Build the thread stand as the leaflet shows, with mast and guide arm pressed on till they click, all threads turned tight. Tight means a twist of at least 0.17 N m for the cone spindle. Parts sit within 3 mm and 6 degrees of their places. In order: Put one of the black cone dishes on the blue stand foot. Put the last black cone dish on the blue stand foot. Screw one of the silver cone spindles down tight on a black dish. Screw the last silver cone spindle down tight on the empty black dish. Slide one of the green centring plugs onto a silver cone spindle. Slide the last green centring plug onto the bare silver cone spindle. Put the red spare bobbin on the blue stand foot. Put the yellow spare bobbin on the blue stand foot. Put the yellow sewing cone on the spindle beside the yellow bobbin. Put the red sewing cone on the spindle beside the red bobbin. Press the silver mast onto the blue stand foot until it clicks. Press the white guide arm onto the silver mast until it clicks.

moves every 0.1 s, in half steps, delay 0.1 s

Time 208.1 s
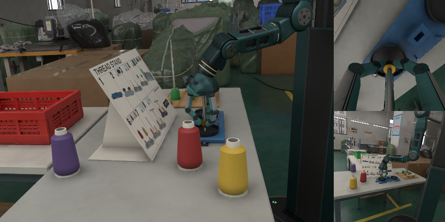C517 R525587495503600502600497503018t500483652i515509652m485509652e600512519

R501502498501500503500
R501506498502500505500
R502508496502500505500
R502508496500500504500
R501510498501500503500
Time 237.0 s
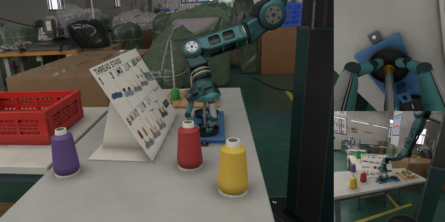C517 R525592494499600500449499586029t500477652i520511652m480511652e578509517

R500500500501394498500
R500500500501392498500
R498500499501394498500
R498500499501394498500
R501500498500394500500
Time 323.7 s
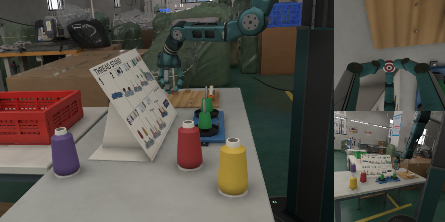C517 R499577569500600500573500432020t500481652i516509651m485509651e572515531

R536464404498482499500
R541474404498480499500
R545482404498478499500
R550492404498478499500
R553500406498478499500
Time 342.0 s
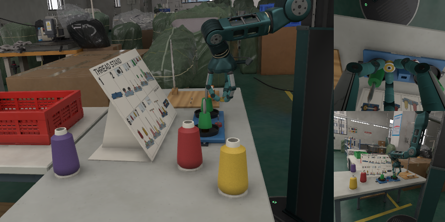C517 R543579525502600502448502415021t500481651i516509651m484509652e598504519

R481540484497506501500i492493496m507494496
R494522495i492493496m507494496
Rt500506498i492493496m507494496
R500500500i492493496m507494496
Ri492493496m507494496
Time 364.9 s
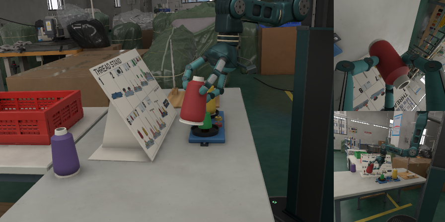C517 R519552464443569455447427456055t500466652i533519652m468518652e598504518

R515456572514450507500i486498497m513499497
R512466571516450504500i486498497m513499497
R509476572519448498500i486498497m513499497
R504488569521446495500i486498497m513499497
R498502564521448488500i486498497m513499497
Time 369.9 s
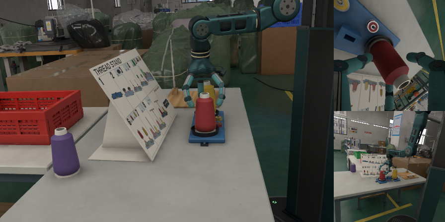C517 R525574497501586448502448414079t500452652i542524652m459524652e589503518

R500460500
R500436500
R500418500
R501424503501500503500
R499440506503500504500t500502500i498499500m502499500
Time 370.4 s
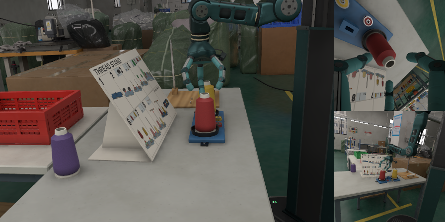C517 R525558497500586449502449414079t500452652i542524652m459524652e590504518

R496460521507500508500t500508500i493496500m507496500
R492472538514500516500t500512500i490494500m510494500
R490480555521502521500t500511500i490494500m510494500
R488482565523502525500t500511500i490494500m510494500
R489484571525500526500t500511500i490494500m510494500
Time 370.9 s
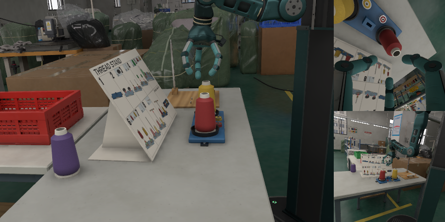C517 R522549507488591460508461408055t500465652i532518652m469518652e594504519

R487484576528500525500t500501500i497499499m502499499
R483482583531502522500t500505499i493496498m507496498
R482482590532500520500t500503500i497498500m503498500
R482480594531498518500t500502500i498499500m502499500
R481478598531498513500t500504499i495497499m505497499
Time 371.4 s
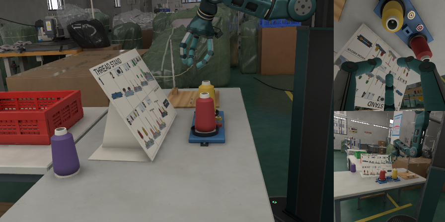C517 R518544531468594485514489402036t500474652i523513652m477513652e602504519

R481476602529498510500t500499500i501500500m499500500
R481476602524498505500t500502499i497498499m503498499
R479476601521498502500t500499501i501501501m499501501
R479474601521496499500t500501500i499499500m501499500
R481472602520496496500t500503499i495497498m505497498
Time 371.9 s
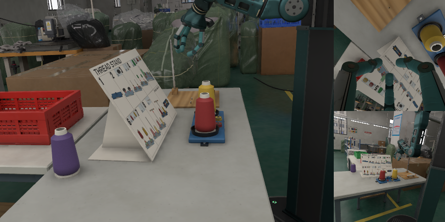C517 R512537559463593506517513402033t500475652i521512652m479512651e599504519

R481470602518496495500t500508497i490494496m510494496
R482470600514496494500t500499501i501500501m499501501
R482468600511496492500i505503503m494503503
R482464600506494487500
R482464600503494486500
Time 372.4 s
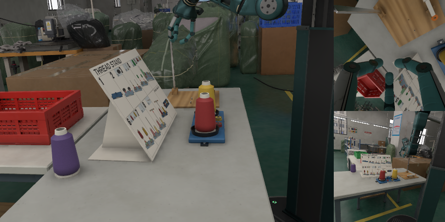C517 R507529588468593516523524406030t500475652i520511652m480511652e585502528

R482464600499494484500
R482462600496494480500
R482458600494494477500
R481458598489494477500
R484460586485494477500
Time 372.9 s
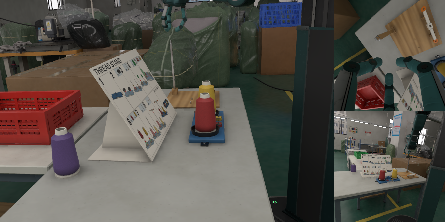C517 R502519615485598511533515407033t500475652i521512653m478513652e565491549

R489464572486494479500
R491474549490496484500
R496484527494498490500
R499492511
hold
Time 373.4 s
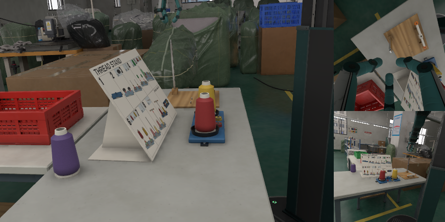C517 R500512630500600500537500407033t500475652i521512653m478513652e552471567

hold
hold
R500502500
R500510500e500508500
R500526500e500524500
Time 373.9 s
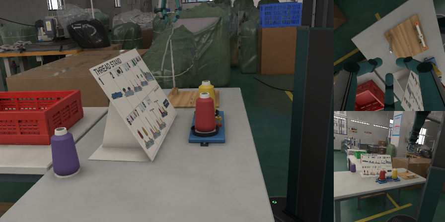C517 R500512630500600500537500407033t500475652i521512653m478513652e552470568

R500542500e500538500
R500550500e500544500
R500546500e500542500
R500540500e500540500
R500534500e499538502
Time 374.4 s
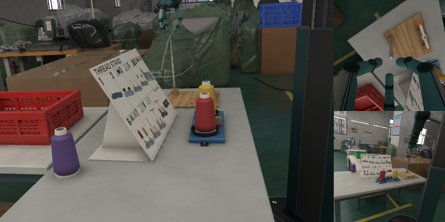C517 R500524630500600500537500407033t500475652i521512653m478513652e552480567

R501524498e497536501
hold
hold
hold
hold
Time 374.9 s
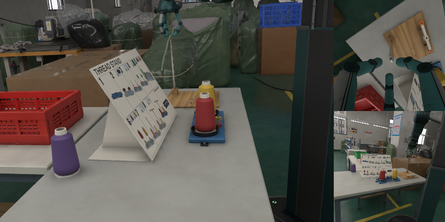C517 R500527630500600500537500407033t500475652i521512653m478513652e552486568

hold
R503520499
R503542499
R501566498
R500580500500500500500
R501584498
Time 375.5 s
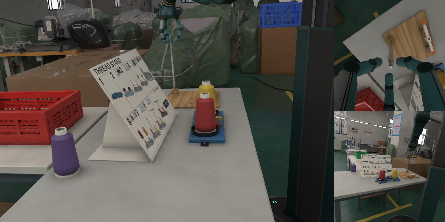C517 R500536630500600500537500407033t500475652i521512653m478513652e553488567

R501578498
R500560500
R500536500
R500516500
hold
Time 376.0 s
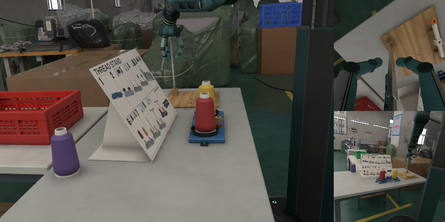C517 R501554629500600500537500407033t500475652i521512653m478513652e553488566

R500500500
Rt500502500i497498500m502499500
Rt500505500i495497500m504498500
Rm504497500
Rt500505500i495497500m504497500
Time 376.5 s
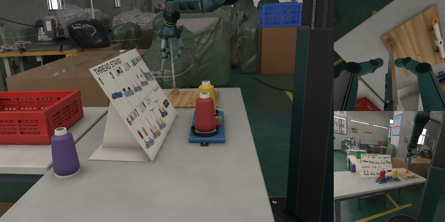C517 R501555629500600500537500407027t500478652i518511653m480511653e553489566

Rt500505500i495497500m504497500
Rt500504500i495497500m504497500
Rt500505500i495497500m505497500
Rt500504500i495497500m505497500
Rt500505500i495497500m505497500
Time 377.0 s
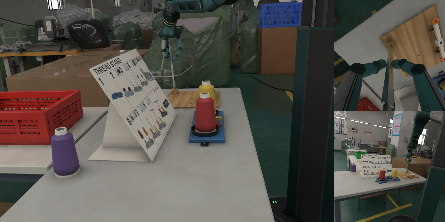C517 R501555629500600500537500407013t500485652i512507653m487508653e553489566

Rt500501499i498499498m502499499
Rt500508495i488493492m511494493
Rt500516491i479488485m520488486
Rt500521488i473484480m526485481
Rt500517491i476486483m522487485
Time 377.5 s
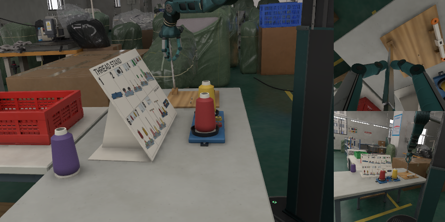C517 R501555629500600500537500407008t500487651i510506652m490506652e553489566

Rt500512494i480488487m516491490
R500496500t500513493i477487485m518490488
R498488499t500515491i474485481m520489485
R497476501t500517490i471483478m523487483
R500460500m523488483
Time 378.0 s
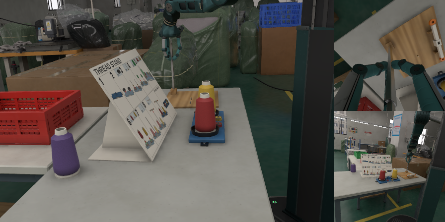C517 R501554629500600500537500407006t500490651i511506653m491505651e553489566

R500448500i472484480m523488484
R500454500t500515491i472484479m522488484
R500466500m522489484
R500482500m522489484
R500492500m522490484
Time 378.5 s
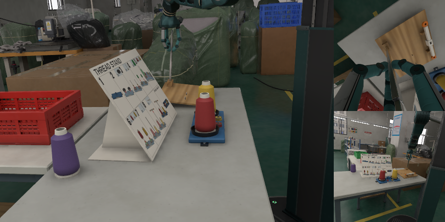C517 R501544629500600500538500407005t500491650i512507653m492505651e553489566

Rt501514492m522490484
Rt501514492m522490484
Rt501513492i471483478m522491484
Rt501513492m522491485
Rt501513492m522491485
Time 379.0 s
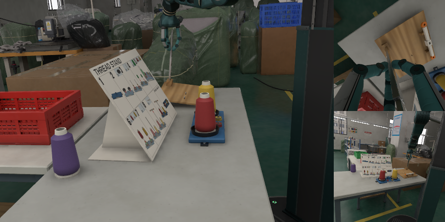C517 R500543629500600500538500407004t500491650i512507653m492505651e553489566

Rt501513493m523492485
Rt501513492i471483477m523492485 B493500500
Rt501513492m523492485 B481500500
Rt501513492m523493485 B467500499
Rt501513493i470483477m523493485 B456500499
Rt501512493m523493485 B448500499
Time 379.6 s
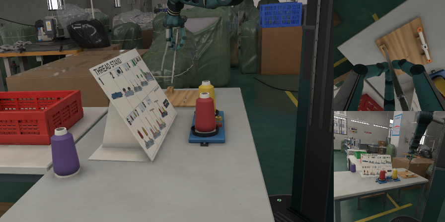C517 R508543634501600501537500407004t500492650i512507653m492505650e560489570

R507500504t501511493m523493485 B441500499
Rt501511493i470483476m523494485 B438500498
Rt501511494m523494486 B439500498
Rt501511494m523494486 B443500499
Rt501511494i469483476m523494486 B449500499
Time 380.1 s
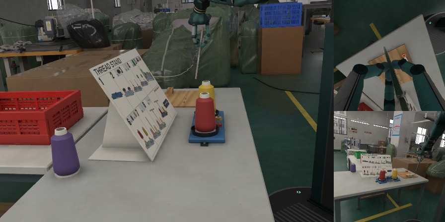C517 R539543650500600500537500407004t500492650i512507653m492505650e588489585

Rt502511494m523495486 B458500499
Rt502511494i469483475m523495486 B469500499
Rt502510494i469483475m523495486 B483500500
Rt502510494i469483475m523495486
Rt502510495i469483475m522496487
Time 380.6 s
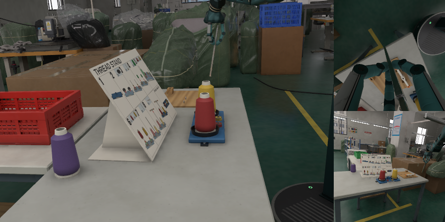C517 R555543659500600500537500407004t500492650i512507653m492505650e607489595

Rt502510495i469483475m522496487
Rt502510495m522496487
Rt502510494i469483474m522496487
Rt502510494i468483474m522497487
Rt502510495i468483474m522497487
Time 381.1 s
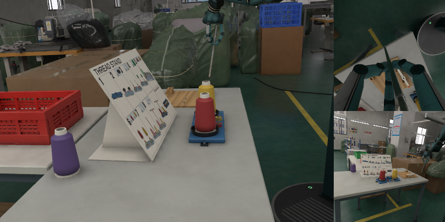C517 R554543658500600500537500407004t500492650i512507653m492505650e606489594

Rt502509495i468483474m522497487
Rt502509495i468483474m522497488
Rt502509495m522497488
R501498494t502517489i457476454m531492478
R500498478t502527480i452473435m540485462
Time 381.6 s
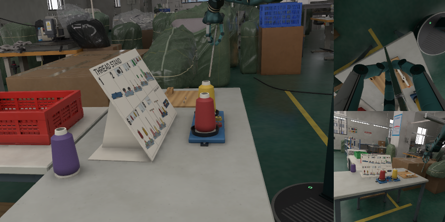C517 R554543658500600500537500407004t500492650i512507653m492505650e606489595

R494498454t502527480i452473433m540484461
R481498430499500497500t502526481i453474440m540485462
R468496412t502525481i454474442m539485463
R458496405499500497500t502525482i454474442m539486463
R453496405t502524482i454474442m539486464
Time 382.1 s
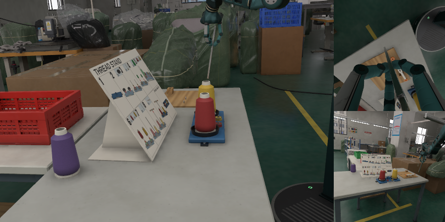C517 R549543641501600500537499407002t500493649i512507653m493504650e606495586

R447494409499500497500t502524482i454474441m539486463
R446492411497498496500t503524482i454474441m539486463
R444492410t503524483i453474441m539487464
R444492410499500497500t503524483i453474441m539487464
R445492408499500497500t503523483m539487464
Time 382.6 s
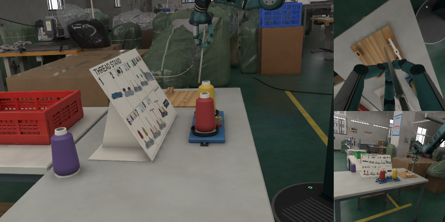C517 R534541616503600499537498407002t500493649i512507653m493504650e599496574

R448490407t503523483i453474440m539487464
R448490407498500499500t503523483i453474440m539487464
R450492406496500498500t503523484i453474440m539488465
R453492405t503523484i453474440m539488465
R458490405499500497500t503523484i453474439m539488465
